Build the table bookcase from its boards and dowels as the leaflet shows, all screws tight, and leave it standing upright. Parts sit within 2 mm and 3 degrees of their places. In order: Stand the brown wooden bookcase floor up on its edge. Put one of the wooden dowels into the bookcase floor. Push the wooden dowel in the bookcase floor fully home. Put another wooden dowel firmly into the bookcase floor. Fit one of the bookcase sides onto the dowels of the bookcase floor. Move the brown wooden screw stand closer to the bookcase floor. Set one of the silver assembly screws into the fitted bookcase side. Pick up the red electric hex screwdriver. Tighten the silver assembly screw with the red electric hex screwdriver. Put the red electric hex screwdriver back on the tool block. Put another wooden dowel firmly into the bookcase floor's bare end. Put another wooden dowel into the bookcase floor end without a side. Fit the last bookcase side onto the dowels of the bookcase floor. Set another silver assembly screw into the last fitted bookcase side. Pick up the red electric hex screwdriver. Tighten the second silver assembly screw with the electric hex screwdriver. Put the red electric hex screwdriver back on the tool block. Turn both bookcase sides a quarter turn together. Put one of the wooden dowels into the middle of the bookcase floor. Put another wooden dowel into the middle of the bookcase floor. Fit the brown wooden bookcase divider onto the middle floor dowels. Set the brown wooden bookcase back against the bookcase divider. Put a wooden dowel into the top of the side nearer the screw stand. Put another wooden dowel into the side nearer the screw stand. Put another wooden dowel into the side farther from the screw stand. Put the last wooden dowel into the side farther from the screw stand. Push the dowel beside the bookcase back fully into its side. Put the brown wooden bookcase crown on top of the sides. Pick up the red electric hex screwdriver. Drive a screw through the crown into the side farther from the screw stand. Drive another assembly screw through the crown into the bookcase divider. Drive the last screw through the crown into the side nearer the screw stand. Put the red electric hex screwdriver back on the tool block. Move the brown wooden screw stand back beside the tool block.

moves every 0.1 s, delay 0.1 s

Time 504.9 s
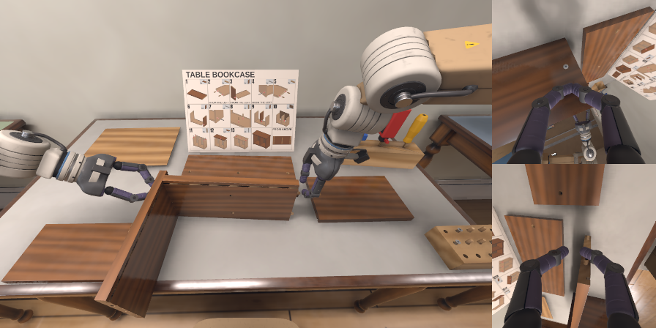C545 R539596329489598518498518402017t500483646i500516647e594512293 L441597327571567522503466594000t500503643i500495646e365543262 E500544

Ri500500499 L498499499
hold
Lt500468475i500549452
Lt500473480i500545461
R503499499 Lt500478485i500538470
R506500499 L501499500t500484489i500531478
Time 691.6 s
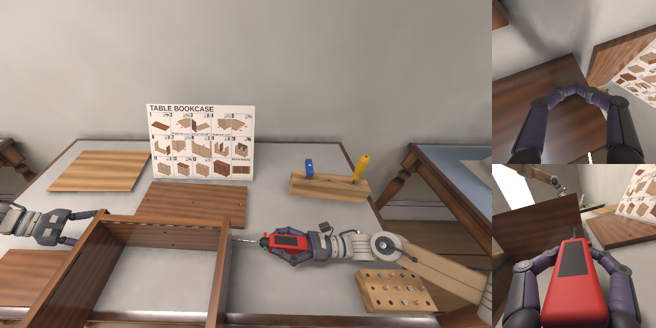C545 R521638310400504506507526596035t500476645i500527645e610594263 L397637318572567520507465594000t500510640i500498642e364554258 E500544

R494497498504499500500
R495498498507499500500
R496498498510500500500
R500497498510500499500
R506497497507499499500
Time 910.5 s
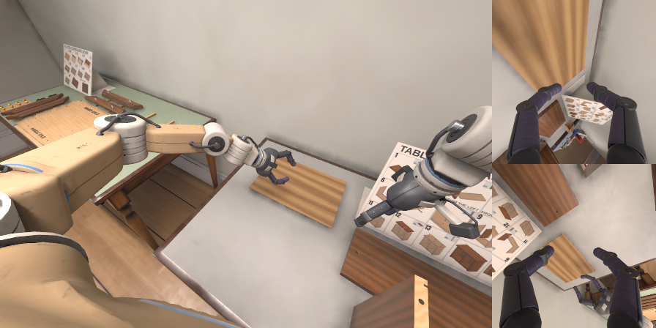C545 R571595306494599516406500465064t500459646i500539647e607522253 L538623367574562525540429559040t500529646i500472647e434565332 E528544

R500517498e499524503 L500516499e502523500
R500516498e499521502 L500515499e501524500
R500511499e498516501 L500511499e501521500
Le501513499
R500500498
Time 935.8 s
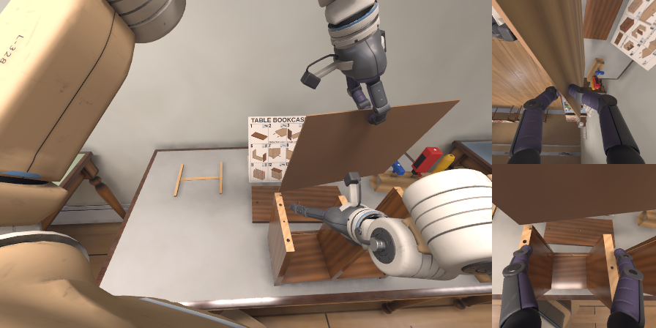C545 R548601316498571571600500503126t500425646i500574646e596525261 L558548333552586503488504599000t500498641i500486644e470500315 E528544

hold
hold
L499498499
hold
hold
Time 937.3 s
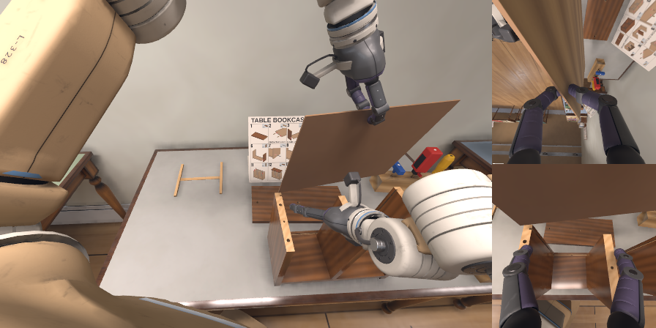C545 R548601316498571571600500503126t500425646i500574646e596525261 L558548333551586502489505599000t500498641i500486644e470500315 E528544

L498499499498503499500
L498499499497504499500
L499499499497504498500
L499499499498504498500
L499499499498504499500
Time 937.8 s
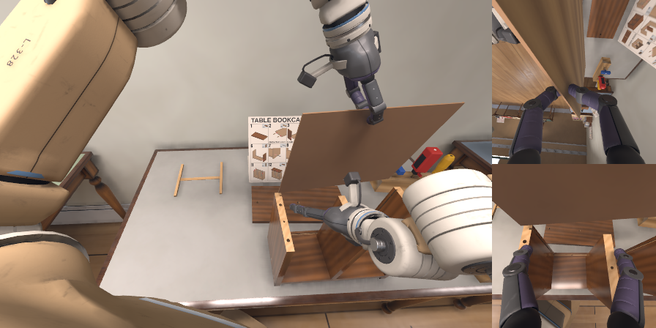C545 R548601316498571571600500503126t500425646i500574646e596525261 L558548333553584494496509599000t500498641i500486644e470501317 E528544

R499498498 L499499499498504499500t500471475i500545468
L499499499497503499500
L498499499497503499500
L498499499498504499500
L499499499498503499500
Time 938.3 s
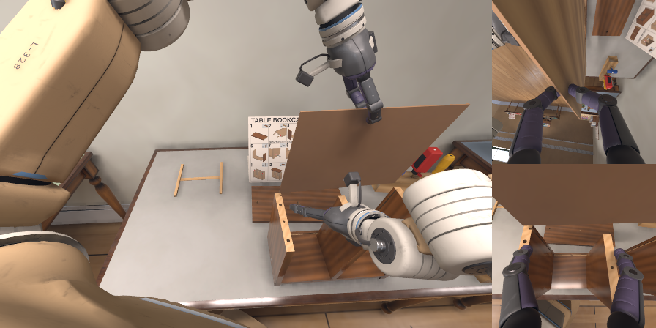C545 R548601316498571571600500503126t500425646i500574646e596525261 L558549333554583487503514599000t500498641i500486644e471502317 E528544

L499499499498502499500
L499499498499502499500
L498499498499502499500
hold
hold
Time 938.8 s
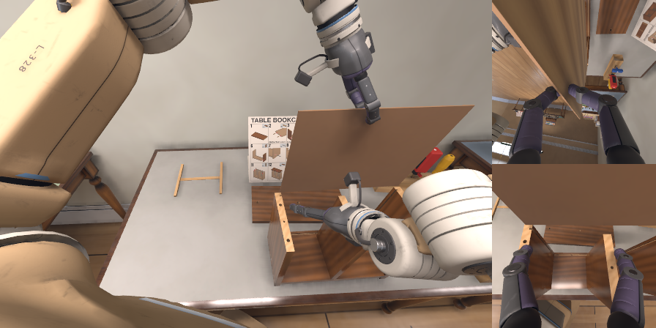C545 R548601316498571571600500503126t500425646i500574646e596525261 L558549333554582483506517598000t500498641i500486644e471503317 E528544

hold
hold
hold
hold
hold
L499499498
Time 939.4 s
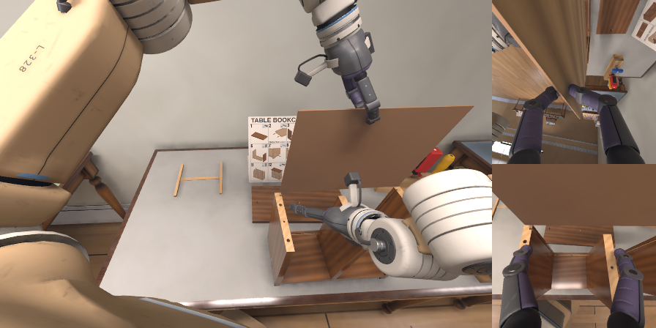C545 R548601316498571571600500503126t500425646i500574646e596525261 L558549333554582483506517598000t500498641i500486644e471503317 E528544

hold
hold
Lt500472476i500545467
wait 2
L499499496
L500500493
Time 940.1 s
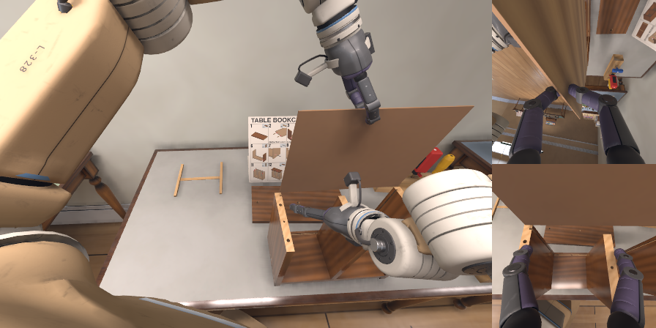C545 R548601316498571571600500503126t500425646i500574646e596525261 L558549333554582483506517598000t500498641i500486644e471503317 E528544

L500500492500501499500
L500499493
L499499496
hold
hold
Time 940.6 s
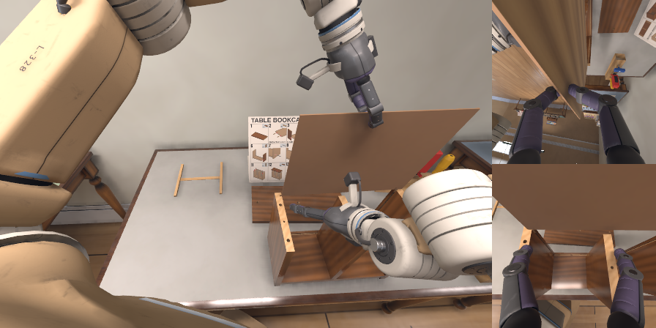C545 R548601316498571571600500503126t500425646i500574646e596525261 L558550331554582482507516598000t500498641i500486644e471503318 E528544

hold
hold
hold
hold
hold
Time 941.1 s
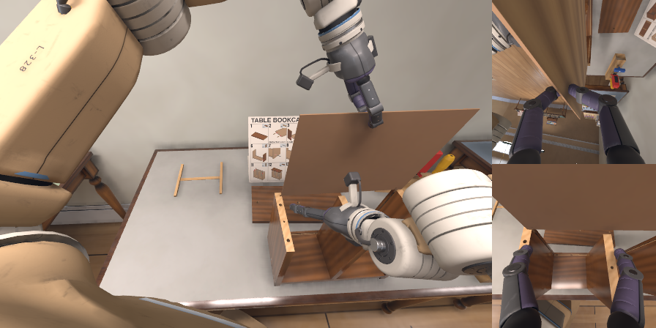C545 R548601316498571571600500503126t500425646i500574646e596525261 L558550331554582482507517598000t500498641i500486644e471503318 E528544

hold
R498499502 L498499497
R496499506 L498500496
R495499509 L498501497t500472477i500545466
R495499510500501500500 L498501497
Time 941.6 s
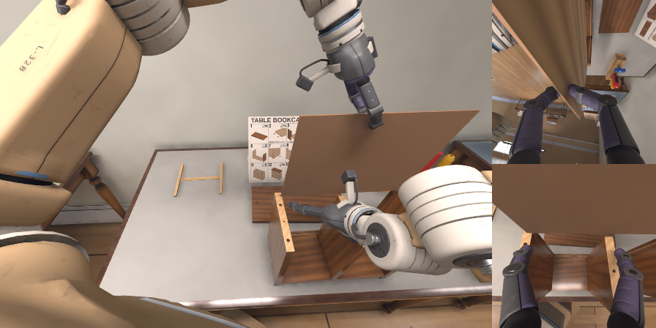C545 R547601319498571571600500503126t500425646i500574646e595526262 L558550330554582482507516598000t500498641i500486644e470504318 E528544

R495500510 L498501497
R495500509 L498501498
R496499507 L499501498
R498499505 L499500498
L499499498
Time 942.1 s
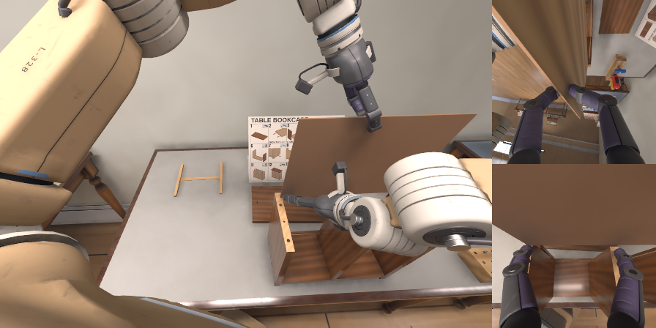C545 R545601324499571571600500502126t500425646i500574646e593527263 L558551330554582482507517598000t500498641i500486644e469505319 E528544

hold
R499498498
hold
hold
hold
R500499500 L499499498
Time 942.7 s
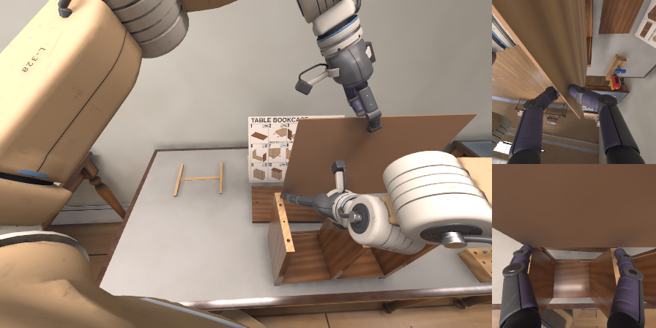C545 R545601324498571571600500502126t500425646i500574646e593527263 L558551330554582482507517598000t500498641i500486644e469505319 E528544

R500499501501499500500
R500500501
R500499501500499500500 L499499498
R499499500500500500500
R499498500 L499499498
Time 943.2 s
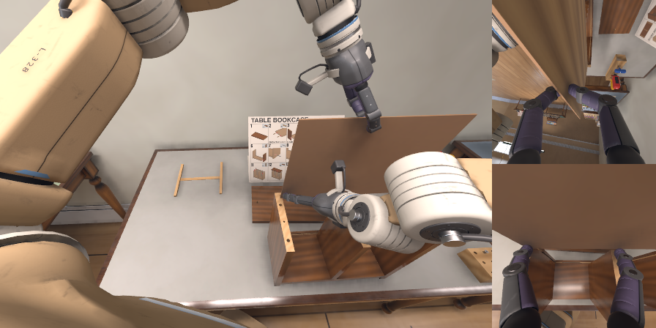C545 R545602325497571571600500503126t500425646i500574646e593528263 L558552330554582482507517598000t500498641i500486644e469505319 E528544

R499499500500501500500 Lt500473478i500545465
R500498500500502500500 L500499498
hold
R499498499500501500500
R499499500500501500500
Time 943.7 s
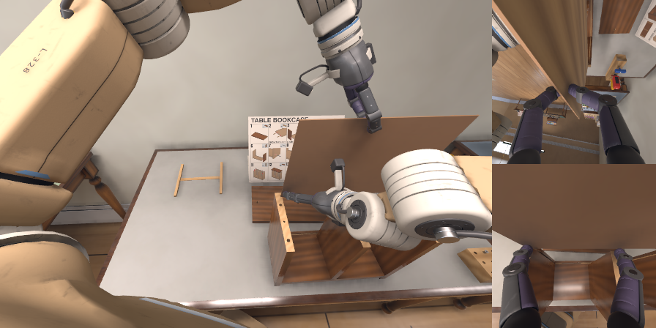C545 R545602326499571571600500501126t500425646i500574646e592528264 L558552330554582482507517598000t500498641i500486644e470505319 E528544

hold
R500499500500502500500
hold
R499498500
R499498500500501500500
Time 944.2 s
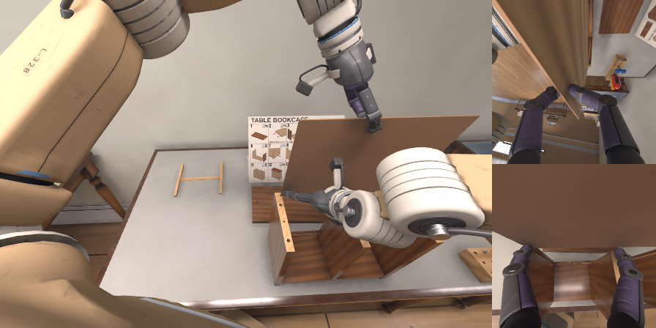C545 R545602327501571571600500499126t500425646i500574646e591528264 L558552330554582482507516598000t500498641i500486644e470505319 E528544

R499498499
R498499498
hold
hold
hold
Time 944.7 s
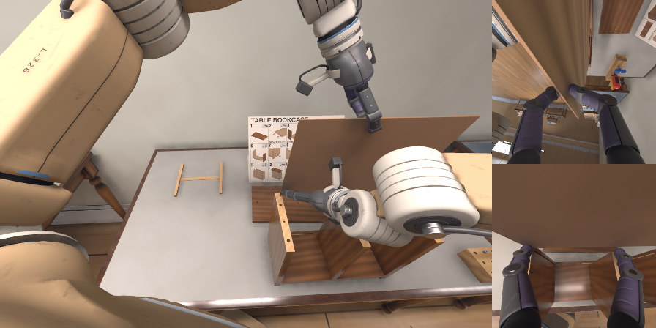C545 R545602327501571571600500498126t500425646i500574646e590528264 L558552330554582482507516598000t500498641i500486644e470505319 E528544

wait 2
R500498498 L499498498t500473479i500546464
R500498496501499500500
R500498496
R500499496500499500500 L499498498
R500498496
R500498496500499500500
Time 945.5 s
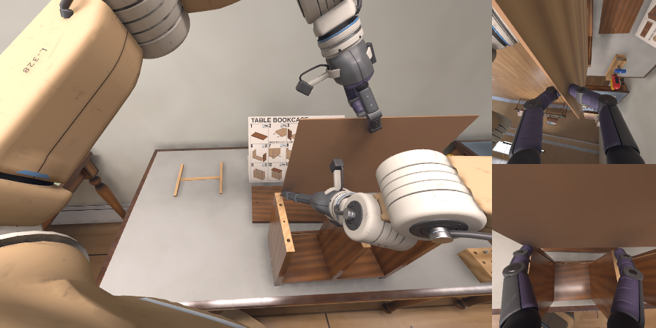C545 R545602325500570571600500500126t500425646i500574646e592528264 L558552330554582482507517598000t500498641i500486644e470505319 E528544

R500498496
R500499496500499500500
R500499497
R500499498500499500500
hold
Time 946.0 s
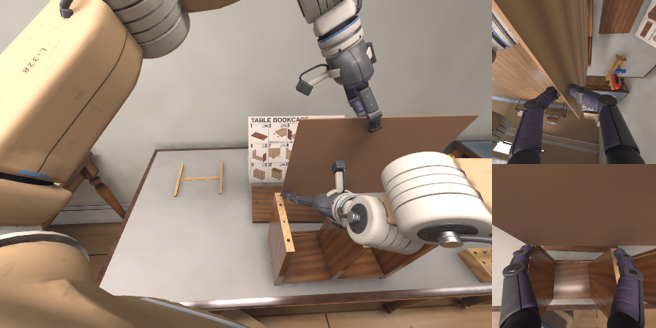C545 R545602325499570571600500502126t500425646i500574646e593528263 L558552330554582482507517598000t500498641i500486644e470505319 E528544

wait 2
L499499498
R499498499500500499500 L499500498
L499501498
R499498499500499500500
R499499499500499500500
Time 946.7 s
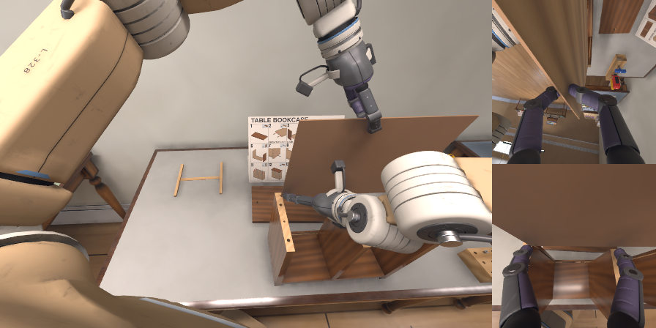C545 R545602325499571571600500502126t500425646i500574646e593528263 L558552330555582482507517598000t500498641i500486644e470505319 E528544

hold
L499500498
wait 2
R500498500
R500498501
R500499502
R499499502500501501500
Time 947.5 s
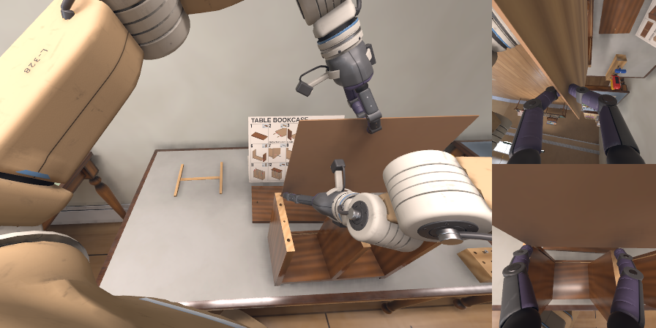C545 R545602326498571571600499503126t500425646i500574646e593528263 L558552330554582482507517598000t500498641i500486644e470505319 E528544

R499499501
R499499500
R499498500
R499498500500501500500
R499499501
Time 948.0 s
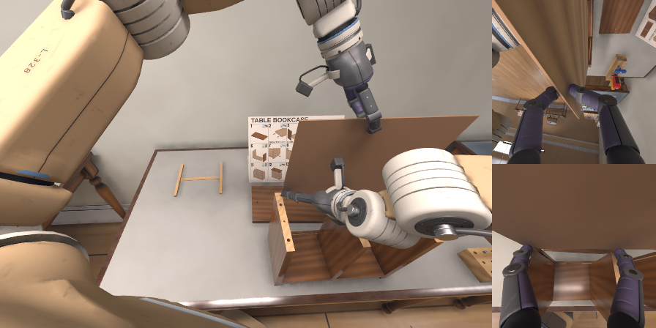C545 R545602327498571571600500502126t500425646i500574646e593528264 L558552330554582482507517598000t500498641i500486644e470505320 E528544

R499499500500501500500 Lt500473480i500546463
R499499500 L499498498
Rt500501501
R498498500500501500500
hold
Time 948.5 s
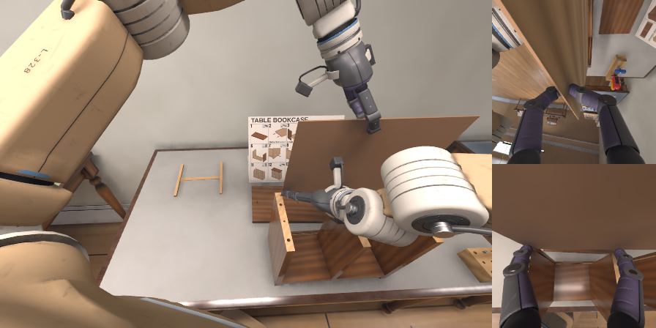C545 R545602327499571570600500501126t500425646i500574646e592528264 L558552330554582482507516598000t500498642i500486644e469505320 E528544

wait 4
Rt500500499
hold
hold
R498499496501502500500
R499499492501503499500
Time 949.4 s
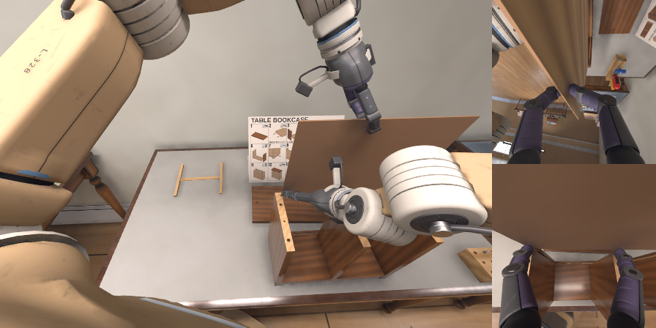C545 R545602327499571570600500501126t500426646i500574646e592528264 L558552330554582482507516598000t500498642i500486644e470505320 E528544

R506499492
R515498495
R523499497
R529499499500499500500
R534499500
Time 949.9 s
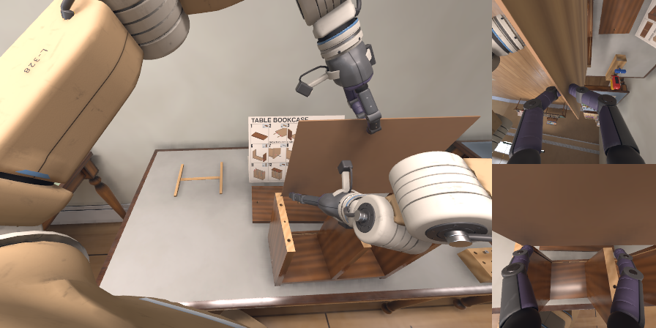C545 R552602325501571571600499499126t500426646i500574646e600528260 L558552330554582482507516598000t500498642i500486644e470505319 E528544

R539498501
R544498501500499500500
R548499501501498500500
R549499501
R550498502500498501500
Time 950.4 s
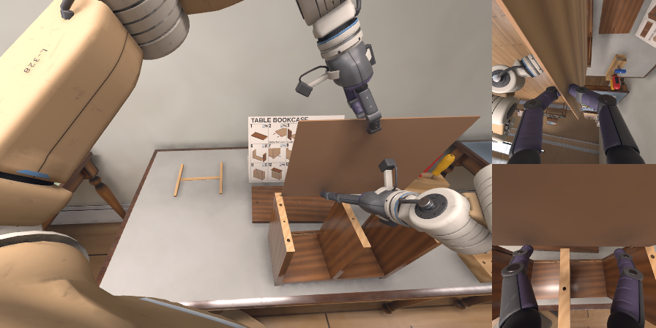C545 R575602326500570571600499501126t500426646i500574646e618531244 L558552330554582482507516598000t500498642i500486644e469505320 E528544

R544498503500497500500
R534498505500496500500
R518498507500493500500
R504498508501491500500
R498498507501493500500
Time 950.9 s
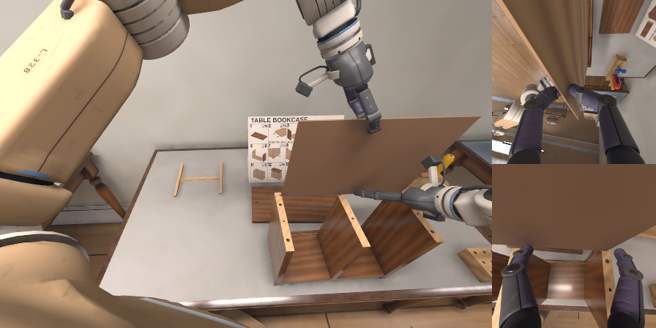C545 R592602329493571571600500510126t500426646i500574646e625533235 L558552330554582482507516598000t500498642i500486644e469505320 E528544

R498499505500495500500
R498499502500497500500
hold
R498498499
hold
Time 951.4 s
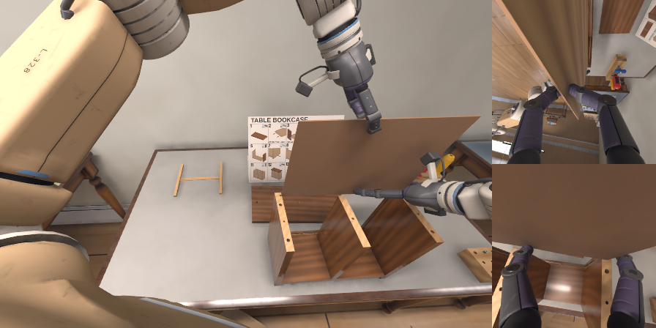C545 R592602331488570570599500517126t500426646i500574646e625534235 L558552330554582482507516598000t500498642i500486644e469505320 E528544

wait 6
R498499500
hold
hold
hold
hold
R497497498e498495502
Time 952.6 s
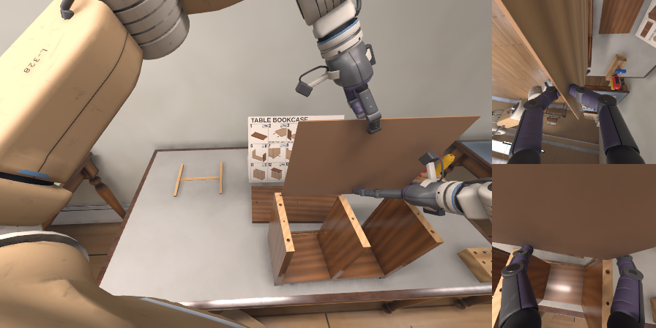C545 R592602331488570570599500517126t500426646i500574646e625534235 L558552330554582482507516598000t500498642i500486644e469505320 E528544

R496497497499499500500e498495502
R495498497 L496499499
R494498498
R494498499 L495500498
R494498499i500498501
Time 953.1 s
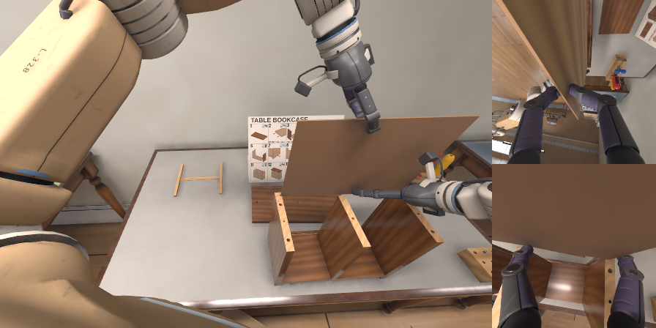C545 R590602331488571569598500517126t500426646i500576646e624532236 L557552330554582482507516598000t500498642i500486644e468505320 E528544

R496498500i500497501
R497498501i500496502 Li500546462
R498499501i500495502 L498500499
R498499501i500494503
R498499502i500493503
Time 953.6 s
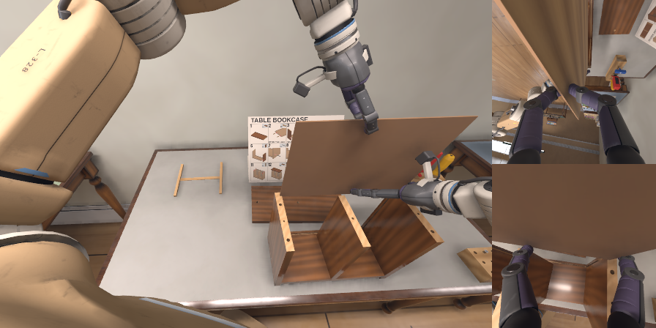C545 R589602331488571569599500517126t500426646i500577645e624532237 L557552330554582482507516598000t500498642i500486644e468505321 E528544

Ri500493503
R497498502i500492503
R497498502
R497499502i500492503
R497499501i500492503
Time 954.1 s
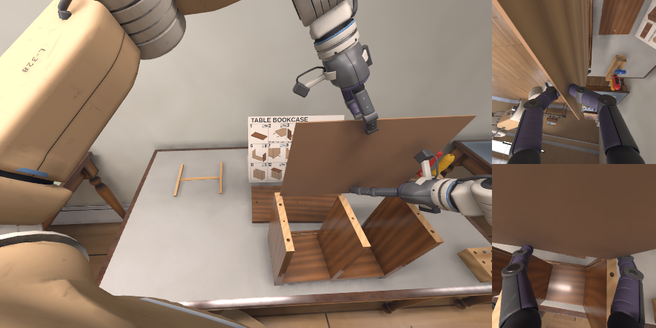C545 R590602332488571569599500517126t500426645i500576646e623533238 L557552330554582482507516598000t500498642i500486644e468505321 E528544

R497499501t500500501i500492503
R497499502i500492503
Ri500492503
Ri500492503
Ri500492503
hold
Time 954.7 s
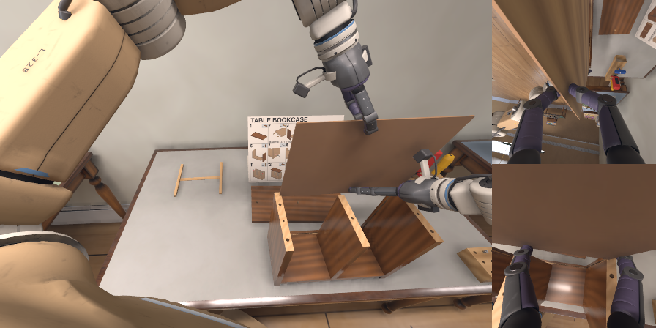C545 R589602333488571569598500517126t500425646i500575646e623533238 L557553330554582483507516598000t500498642i500486644e467505321 E528544

hold
Rt500501500i500491503
L497499499
L496499499
hold
Rt500502501i500492503 L496499499
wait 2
Rt500502501
R496499500 L497500498
L497501498
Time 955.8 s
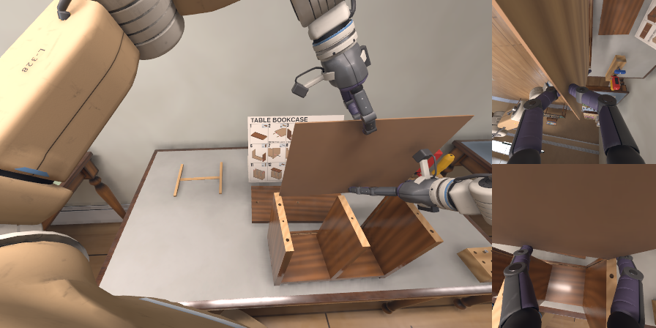C545 R589602333488571569598500517126t500425646i500574646e623533238 L556553330554582483507516598000t500498642i500486644e466506321 E528544

Rt500502500 L497501499
R497499500
Rt500502500
Rt500502501
hold
Ri500492504
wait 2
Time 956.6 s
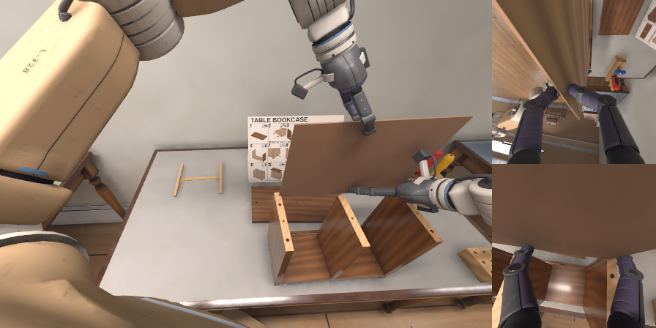C545 R589602333488571569598500517126t500426646i500575647e623533238 L556553330554582483507516598000t500498642i500486644e466506321 E528544

R497498501 L498500500499500500500
R498498501t500501500i500490503 L498501502498500500500
R500498501 L498501505497500500500
R501498501 L499502507497500500500
R502497500t500500501 L499503508496500500500
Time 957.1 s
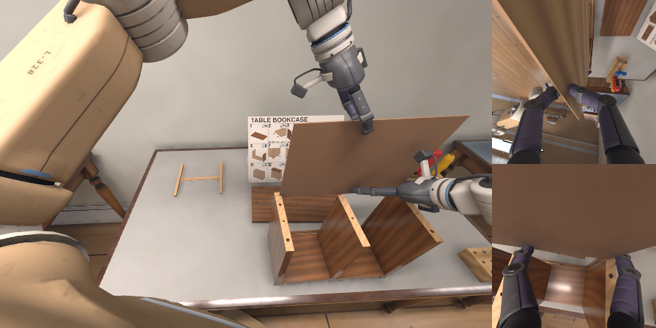C545 R590603333487571569598500517126t500426646i500571648e623533238 L557554332554582479507520598000t500498642i500486644e469507320 E528544

R503496499i500495502 L499504507495500500500
R503495496i500496501 L499510504
R502494493i500499500 L498516501
R501493491t500500499i500503499 L497521499
R500493491i500506498 L497524498
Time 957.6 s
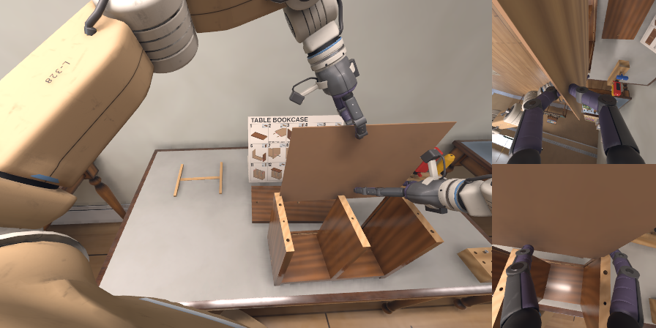C545 R592601331487571570598500517125t500426647i500567649e625532235 L557561335554581476507525597000t500498642i500486644e470511322 E528544

R501493490t500499499i500506498 L497528499
R502493489 L498530499
R502492488 L498531499t500474480i500546461
R502492489 L497530498
R501492489 L497530498
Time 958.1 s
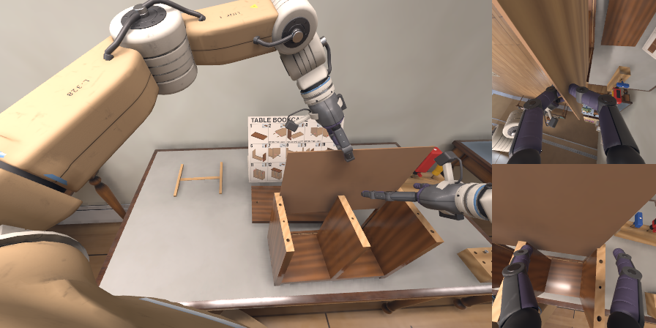C545 R594597325488571570598500517126t500425646i500573647e627530230 L557578335554581476507524597000t500498642i500486644e468522328 E528544

R501492489 L498530499
R501492489 L498531499
R502492489 L497530499
R501492488 L497531499
R501492488 L498530499
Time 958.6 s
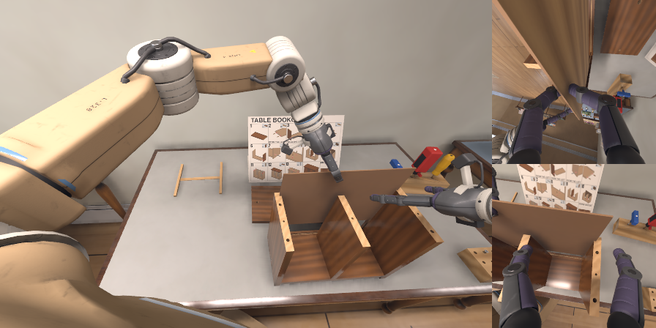C545 R595594320488571570598500517126t500425646i500573647e630528224 L557595335554581476507525597000t500498642i500486644e467532330 E528544

R501493490 L498527499
R501494492 L498522499
R500494493 L498518499
R500495494 L498515499
R500496495 L498511499
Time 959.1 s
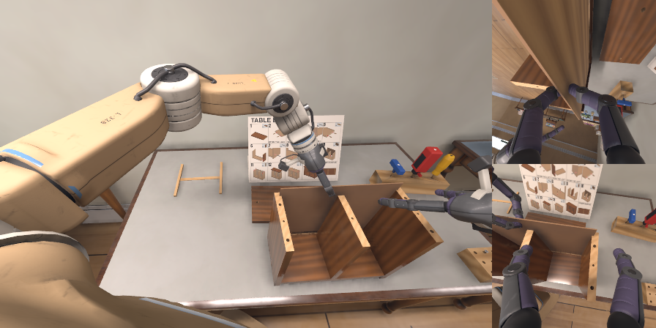C545 R596591316488571570598500517126t500425646i500573647e631527220 L557608335554581476507525597000t500498642i500486644e468540330 E528544

R499497496 L498507499
L498502499
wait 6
L499497499
hold
hold
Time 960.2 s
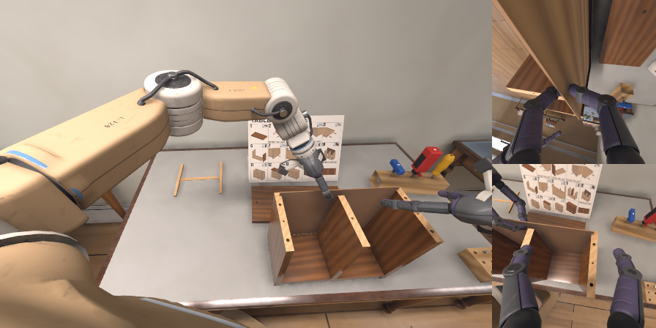C545 R597591315488571569598500517126t500425646i500573647e631527219 L557610335554581476507524597000t500498642i500486644e468541330 E528544

hold
L498499499
L498501499
L498502499
L498503499
L498503499
L498502499
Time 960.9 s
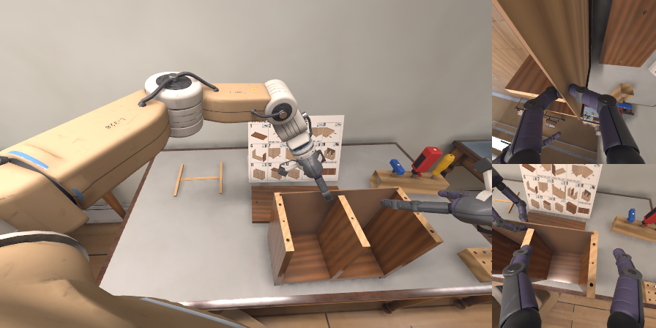C545 R597591315488571569598500517126t500425646i500573647e631527219 L557612335554581476507524597000t500498642i500486644e468543330 E528544

L498501499
L498501499
hold
hold
L498498499
hold
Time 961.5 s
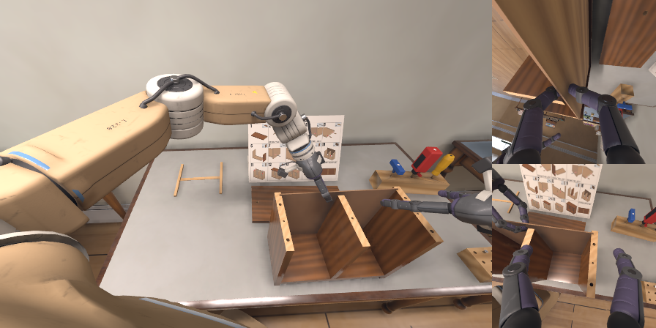C545 R597591315488571569598500517126t500425646i500573647e631527219 L557612335554581476507525597000t500498642i500486644e469543330 E528544

hold
hold
L498498499
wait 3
Lt500482487i500536475
Lt500495497i500511495
Lt500503500i500498501
Lt500504500i500496501
Li500497500
hold
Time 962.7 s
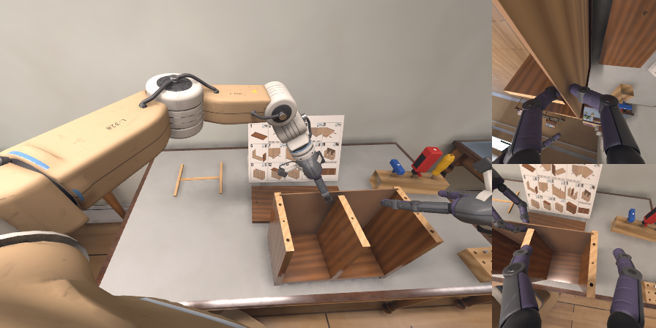C545 R597591315488571569598500517126t500425646i500573647e631527219 L557612335554581476507524597002t500502642i500483645e468543330 E528544

hold
Lt500509502i500500501
Lt500511503i500503501
L497497499t500511503i500503501
L495494500i500502501
L494489501t500503501
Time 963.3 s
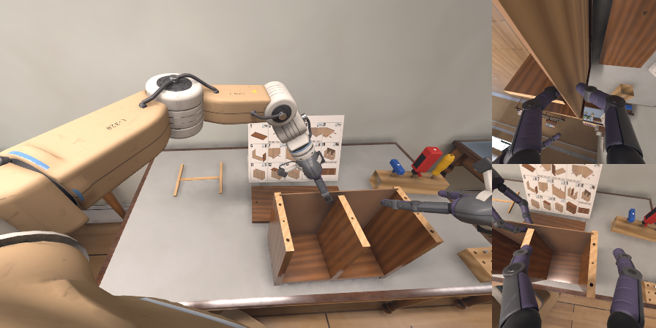C545 R597591315488571569598500517126t500425646i500573647e631527219 L557612335554581476507525597014t500514645i500483646e468542331 E528544

L492484502
L491479502
L490477503i500503499
L491479503i500504499
L493484501t500501500i500501499
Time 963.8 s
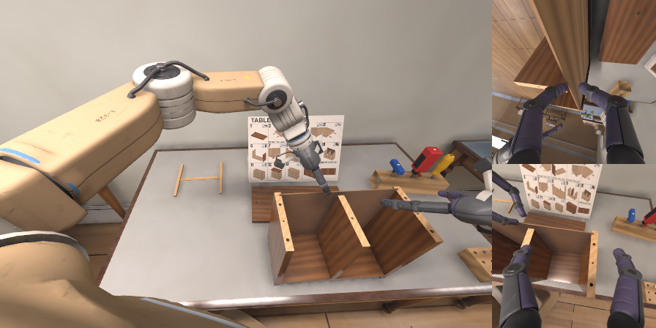C545 R597591315488571569598500517126t500425646i500573647e631527219 L553603336554581476506524597015t500515646i500484647e463537332 E528544

L496491499
Li500499500
hold
L498499499
hold
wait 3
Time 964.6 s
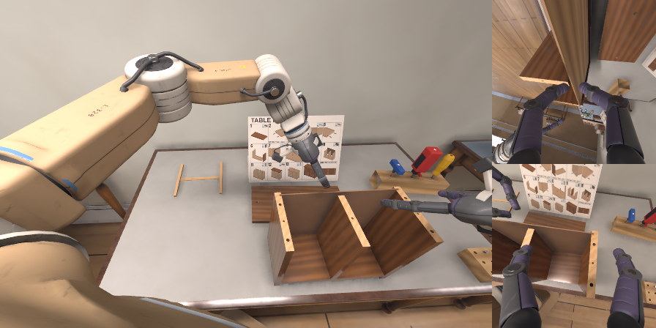C545 R597591315488571569598500517126t500425646i500573647e631527219 L553600337554581476507525597016t500516646i500484646e463536332 E528544

B501496502
B502488506
B504480510
B506473514
B508467518
